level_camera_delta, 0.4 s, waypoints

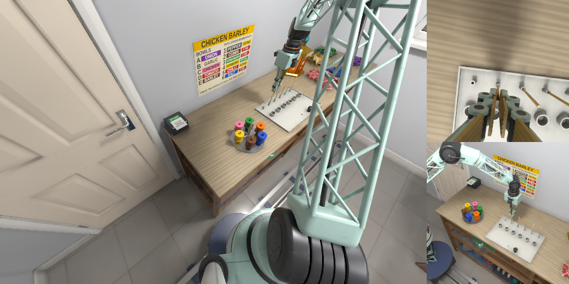R 427 585 867, 0 100 0, 78 0 62, 5. Base. Camera 736, 0 81 58, 100 0 0

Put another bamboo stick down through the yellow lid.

R500496500500498500495 B500500500
